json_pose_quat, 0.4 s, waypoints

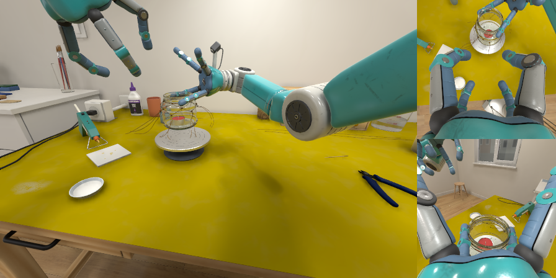R 582 -261 228, 14 99 4, 75 -8 -66, 126, tips 0 -105 99, 103 0 101, 0 72 124, -64 0 128. L 488 -121 286, 41 -51 -76, -18 -86 48, 69, tips 0 42 123, 41 0 123, 0 -41 123, -41 0 123. Camera 152 -54 281, 74 -52 -43, -58 -81 0
{"right": {"position": [0.582, -0.261, 0.228], "rotation": [0.634, -0.650, -0.240, -0.344], "gripper": 0.126, "thumb": [0.000, -0.105, 0.099], "index": [0.103, 0.000, 0.101], "middle": [0.000, 0.072, 0.124], "ring": [-0.064, 0.000, 0.128]}, "left": {"position": [0.488, -0.121, 0.286], "rotation": [0.264, 0.937, -0.030, 0.228], "gripper": 0.069, "thumb": [0.000, 0.042, 0.123], "index": [0.041, 0.000, 0.123], "middle": [0.000, -0.041, 0.123], "ring": [-0.041, 0.000, 0.123]}}

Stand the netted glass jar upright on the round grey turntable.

{"right": {"position": [0.595, -0.274, 0.197], "rotation": [0.633, -0.651, -0.237, -0.346], "thumb": [0.000, -0.104, 0.099], "middle": [0.000, 0.053, 0.129], "ring": [-0.055, 0.001, 0.130]}, "left": {"position": [0.460, -0.063, 0.293], "rotation": [0.263, 0.937, -0.030, 0.227]}}
